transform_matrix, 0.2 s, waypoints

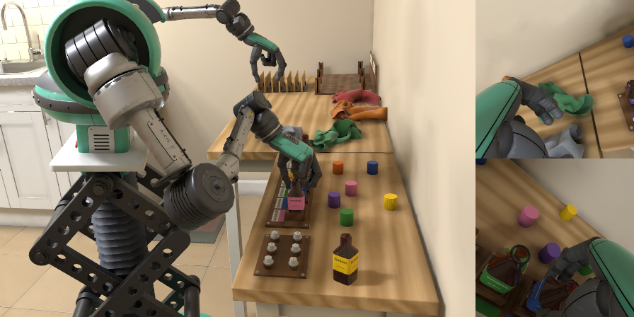R 415 -40 62, 0 1 -100, 95 -30 0, 30, tips 15 24 124, 24 68 125, 7 69 125, -10 43 56, -22 42 51. L 407 330 251, -1 -1 -100, -100 0 1, 43, tips 15 -18 125, 24 -76 126, 7 -76 125, -10 -40 66, -21 -39 60. Camera 199 -1050 524, 7 93 -35, 99 -10 -7
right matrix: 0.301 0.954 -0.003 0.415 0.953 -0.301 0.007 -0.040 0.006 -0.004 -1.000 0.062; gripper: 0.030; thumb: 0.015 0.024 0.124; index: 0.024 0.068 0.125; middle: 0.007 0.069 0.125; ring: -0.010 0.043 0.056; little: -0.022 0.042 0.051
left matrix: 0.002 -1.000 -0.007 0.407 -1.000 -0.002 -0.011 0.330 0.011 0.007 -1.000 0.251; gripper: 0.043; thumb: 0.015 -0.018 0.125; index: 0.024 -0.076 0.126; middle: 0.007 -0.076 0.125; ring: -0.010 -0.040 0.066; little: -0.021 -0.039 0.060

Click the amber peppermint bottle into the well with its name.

right matrix: 0.301 0.954 -0.003 0.415 0.954 -0.301 0.009 -0.040 0.008 -0.006 -1.000 0.065; gripper: 0.016; thumb: 0.015 0.023 0.124; index: 0.024 0.067 0.125; middle: 0.007 0.068 0.125; ring: -0.010 0.044 0.056; little: -0.021 0.041 0.052
left matrix: 0.002 -1.000 -0.007 0.406 -1.000 -0.002 -0.011 0.330 0.011 0.007 -1.000 0.251; index: 0.024 -0.077 0.126; middle: 0.007 -0.077 0.125; little: -0.021 -0.039 0.059
